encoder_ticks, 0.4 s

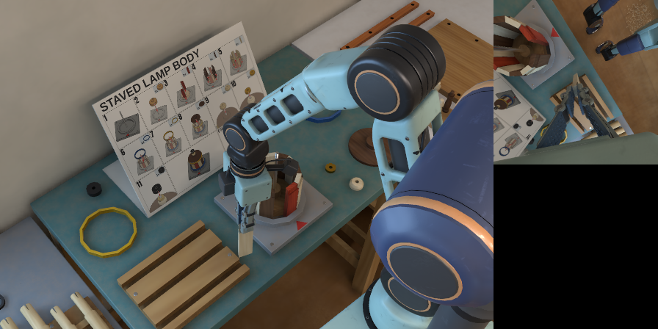R joints -13 16 -1 130 2 35 -64, 380 78 957, 0 2 -100, -96 28 1, 9. Torso joints 393. Base. Camera -162 518 2028, 48 -39 -78, -62 -78 1
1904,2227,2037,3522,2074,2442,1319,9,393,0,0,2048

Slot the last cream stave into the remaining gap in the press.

2007,2228,1950,3517,2106,2449,1212,0,394,0,0,2048
